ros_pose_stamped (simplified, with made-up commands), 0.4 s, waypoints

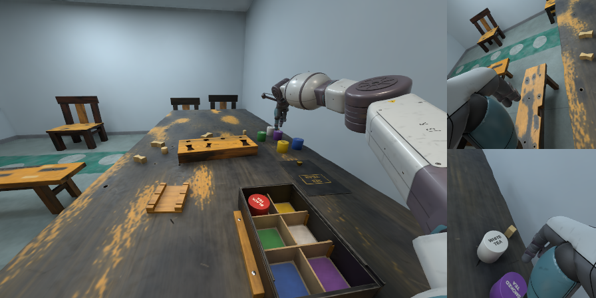R 817 -869 1070, -1 0 -100, 34 -94 0, 45, tips 21 13 153, 21 103 155, 9 54 93. L 650 250 1285, 0 0 -100, -100 0 0, 119, tips 21 14 152, 30 -130 154, 6 -130 154. Base. Head -34 24. Camera 241 -52 1323, 76 -51 -41, -56 -83 0
right_pose: {position: {x: 0.8173, y: -0.8691, z: 1.0703}, orientation: {x: -0.985, y: -0.174, z: 0.004, w: 0.002}}
right_gripper: {position: 0.0450}
right_thumb: {thumb_x: 0.0212, thumb_y: 0.0131, thumb_z: 0.1532}
right_index: {index_x: 0.0213, index_y: 0.1030, index_z: 0.1551}
right_middle: {middle_x: 0.0089, middle_y: 0.0539, middle_z: 0.0928}
left_pose: {position: {x: 0.6504, y: 0.2503, z: 1.2855}, orientation: {x: -0.707, y: 0.707, z: 0.000, w: 0.000}}
left_gripper: {position: 0.1190}
left_thumb: {thumb_x: 0.0215, thumb_y: 0.0136, thumb_z: 0.1519}
left_index: {index_x: 0.0299, index_y: -0.1296, index_z: 0.1536}
left_middle: {middle_x: 0.0058, middle_y: -0.1302, middle_z: 0.1545}
base: {forward: 0.0000, left: 0.0000, turn_left: 0.000}
head: {pan: -0.593, tilt: 0.418}

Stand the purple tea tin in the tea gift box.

right_pose: {position: {x: 0.8159, y: -0.8629, z: 1.0569}, orientation: {x: -0.985, y: -0.174, z: 0.001, w: -0.002}}
right_gripper: {position: 0.0454}
right_thumb: {thumb_x: 0.0214, thumb_y: 0.0127, thumb_z: 0.1533}
right_index: {index_x: 0.0213, index_y: 0.1032, index_z: 0.1551}
right_middle: {middle_x: 0.0089, middle_y: 0.0539, middle_z: 0.0929}
left_pose: {position: {x: 0.6494, y: 0.2505, z: 1.2860}, orientation: {x: -0.707, y: 0.707, z: 0.000, w: 0.000}}
